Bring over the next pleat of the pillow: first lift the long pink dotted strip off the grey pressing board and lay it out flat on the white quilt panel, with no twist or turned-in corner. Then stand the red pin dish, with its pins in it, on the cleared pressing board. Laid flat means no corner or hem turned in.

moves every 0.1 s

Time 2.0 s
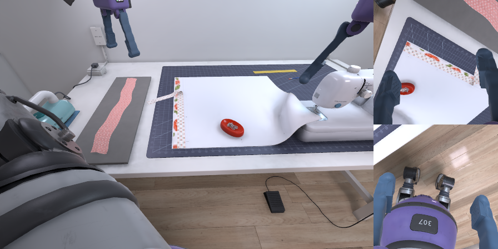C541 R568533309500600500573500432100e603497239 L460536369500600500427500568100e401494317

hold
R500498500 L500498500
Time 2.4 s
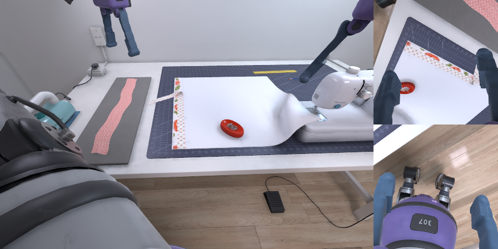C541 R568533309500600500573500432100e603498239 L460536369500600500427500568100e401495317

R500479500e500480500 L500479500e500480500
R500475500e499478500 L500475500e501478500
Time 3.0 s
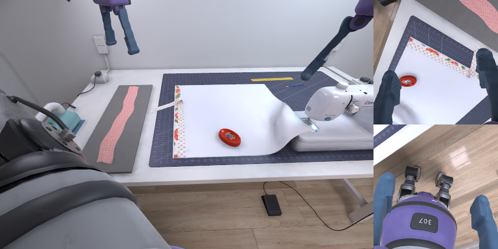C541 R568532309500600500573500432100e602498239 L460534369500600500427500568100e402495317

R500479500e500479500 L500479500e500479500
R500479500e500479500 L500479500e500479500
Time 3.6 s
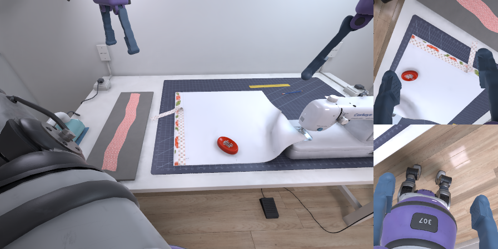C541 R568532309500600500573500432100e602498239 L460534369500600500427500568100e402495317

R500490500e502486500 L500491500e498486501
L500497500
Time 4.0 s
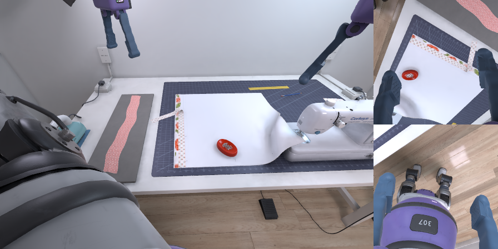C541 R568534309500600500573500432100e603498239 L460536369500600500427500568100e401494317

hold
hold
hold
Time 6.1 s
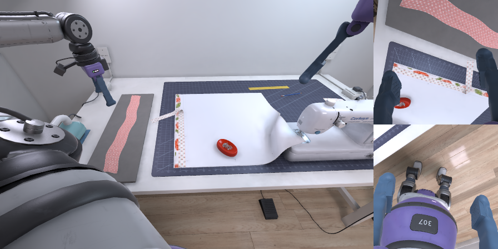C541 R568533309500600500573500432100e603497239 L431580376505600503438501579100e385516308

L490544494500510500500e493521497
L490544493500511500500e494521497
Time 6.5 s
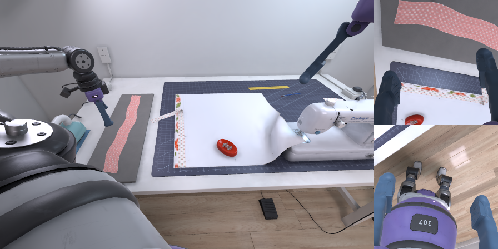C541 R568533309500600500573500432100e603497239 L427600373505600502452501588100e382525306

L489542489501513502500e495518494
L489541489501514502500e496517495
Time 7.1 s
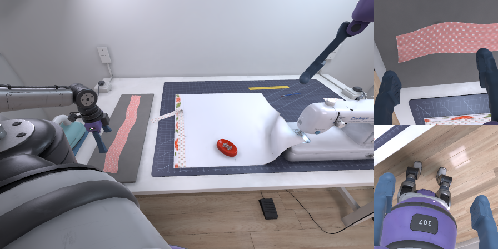C541 R568533309500600500573500432100e603497239 L421626365501600501483499599100e380536304

L497528487499513501500e498513498
Re500501500 L499525488499512501500e499512498
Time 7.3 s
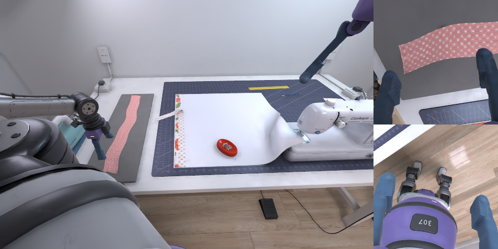C541 R568533309500600500573500432100e603497239 L420632362501600501494499600100e380539303

L500522489500511501500e500511498
L501518490500509500500e500507499
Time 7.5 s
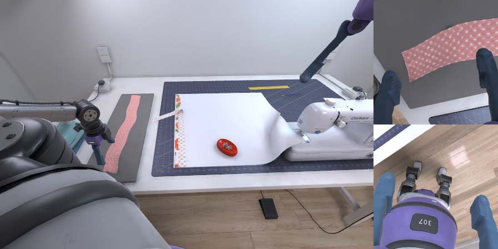C541 R568533309500600500573500432100e603497239 L420637359500600501503499600100e380542303

L500514491499507500500e500506499
L501511494500506500500e500505499
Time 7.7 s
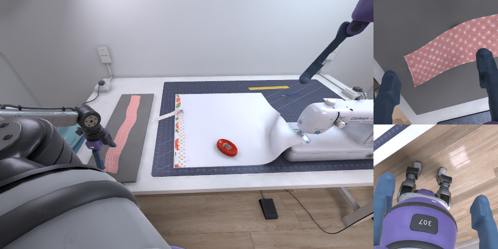C541 R568533309500600500573500432100e603498239 L420641357500600500508500600100e380543303

L501508496500504500500e500504499
L500504497500502500500e500503499
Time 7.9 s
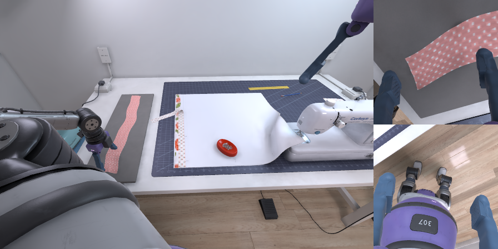C541 R568534309500600500573500432100e603498239 L420643356500600500512500599100e380544303

L500501498500501500500
hold
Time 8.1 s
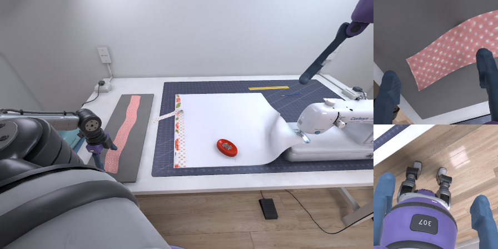C541 R568533309500600500573500432100e603498239 L420643356500600500513500599100e380544302

hold
hold
L501501500500500500460
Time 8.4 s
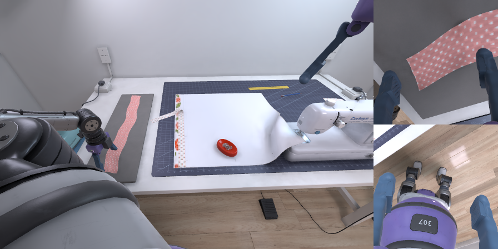C541 R568533309500600500573500432100e603498239 L420643356500600500513500599100e380544302

L503502500500500500460
L504503499500501500460
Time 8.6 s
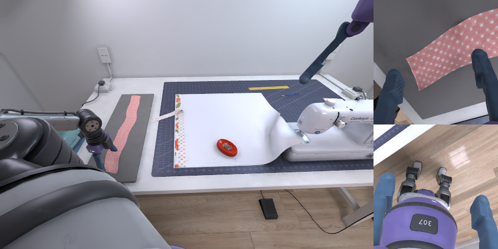C541 R568533309500600500573500432100e603498239 L421643356500600500513500599079e380544303

L504503499500501500460
L504503499500501500474
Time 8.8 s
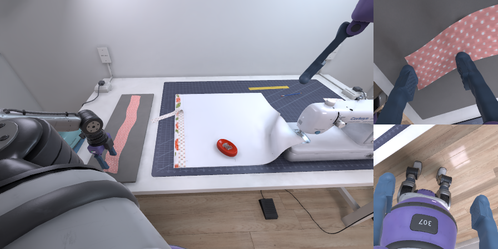C541 R568533309500600500573500432100e603498239 L422644356500600500514500599043e380544304

L504503499
L503503499500501500500
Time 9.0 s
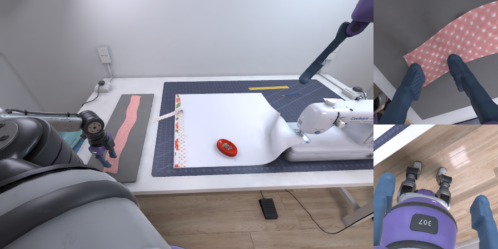C541 R568533309500600500573500432100e603498239 L423645355500600500514500599033e380544305

L503503499
L504503499500501500500e502495507
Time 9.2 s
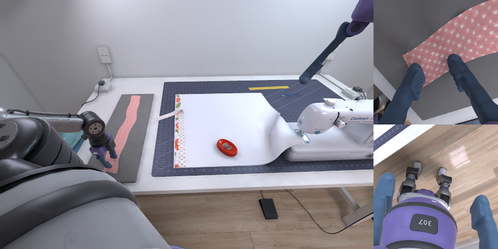C541 R568533309500600500573500432100e603498239 L423645355500600500515500599033e381544305

L505503498e503493509
L504504498499501500500e503494509
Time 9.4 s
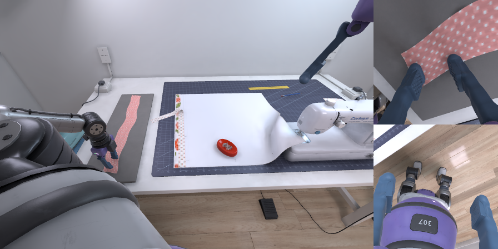C541 R568533309500600500573500432100e603498239 L424646355500600500516500599033e381543307

L501504500e503496508
L500504500e503495508
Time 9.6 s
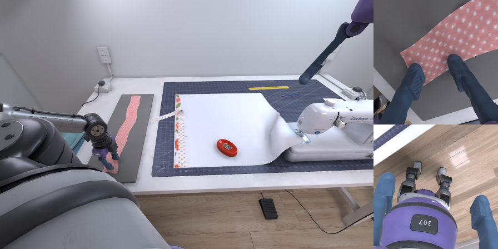C541 R568534309500600500573500432100e603498239 L425647354500600499516501599033e382542309

L500504500e503494508
L500505500e502495506
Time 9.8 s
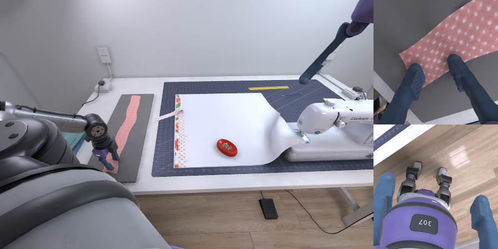C541 R568533309500600500573500432100e603498239 L425648354500600499516501599033e383540311

L500504500e503497507
L500504500e503497507
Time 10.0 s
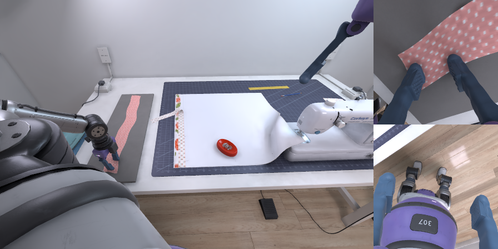C541 R568533309500600500573500432100e603498240 L425649355500600500516500599033e383540312

L500500500e499502497
Le498503496
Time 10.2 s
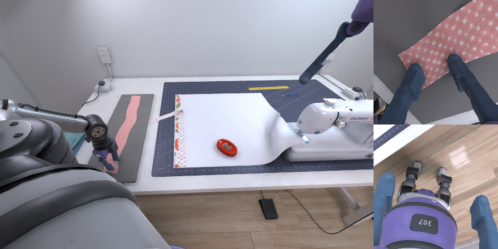C541 R568533309500600500573500432100e603498240 L424648355500600500516500599033e383540312

hold
hold
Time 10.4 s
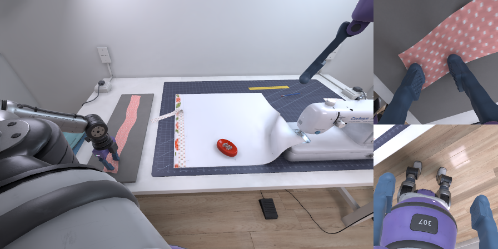C541 R568533309500600500573500432100e603498239 L425649355500600500516500599033e383540312

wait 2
L500501500
L500503500
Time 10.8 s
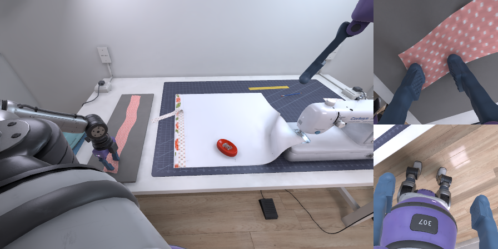C541 R568533309500600500573500432100e603498239 L425649355500600500516500599033e383540312

L500504500500500500490
L500504500500500500490
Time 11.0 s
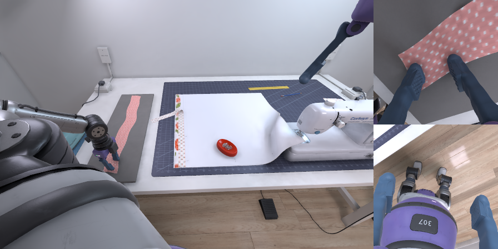C541 R568533309500600500573500432100e603498240 L425649355500600500516500599033e383540312

L500504500500500500490
L500503500500500500490
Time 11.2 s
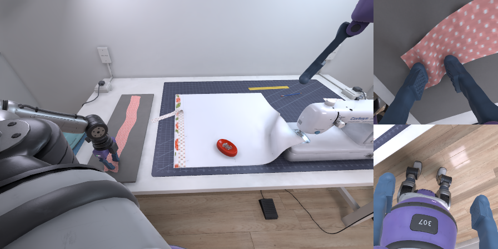C541 R568533309500600500573500432100e603498240 L425649355500600500516500599023e383540312

L499503500500500500490
L499503500500500500490
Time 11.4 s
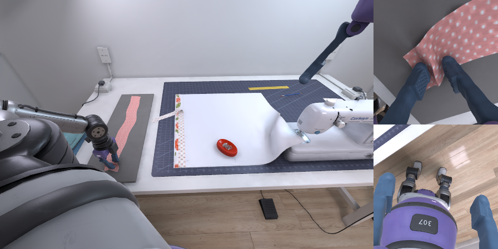C541 R568533309500600500573500432100e603498240 L425649355500600500516500599014e383540312

L499502500500500500493
L500502500500500500493
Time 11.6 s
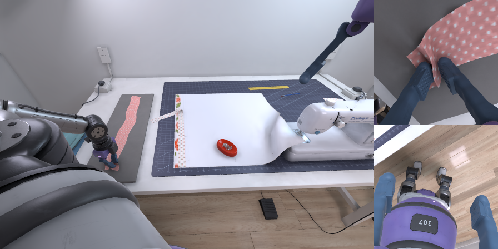C541 R568533309500600500573500432100e603498240 L425649355500600500516500599009e383540312

hold
L500500500500500500495
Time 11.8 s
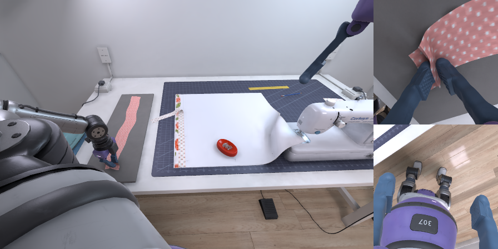C541 R568533309500600500573500432100e603498239 L425649355500600500516500599003e383540312

hold
hold
